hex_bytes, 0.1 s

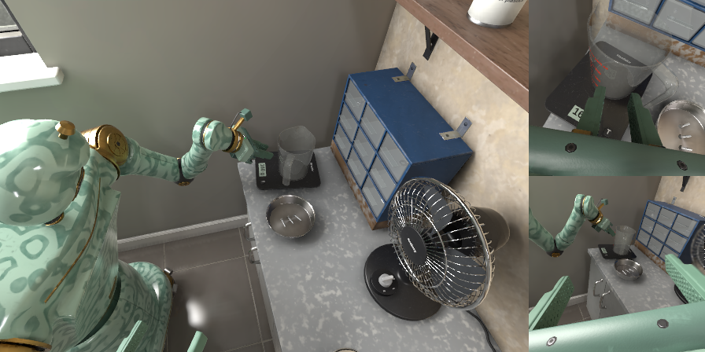R -148 508 88, 30 17 94, 89 -41 -21, 110. L 5 682 630, 71 64 29, 40 -2 -92, 28. Camera 1474, 0 79 62, 100 0 0

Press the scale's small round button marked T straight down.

80080080180080080000073F8198657C17FE841C1F
